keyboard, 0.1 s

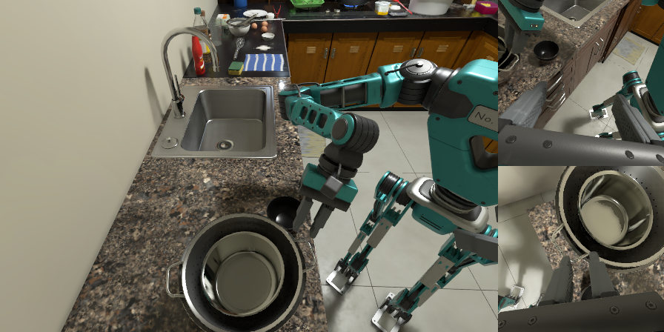R 103 462 279, -35 87 -35, -92 -25 30, 26. L 359 359 210, -36 63 69, 90 4 43, 94. Camera 639, -2 71 70, 100 3 0

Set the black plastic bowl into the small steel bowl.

R> d7 f9 w20 e3 l1
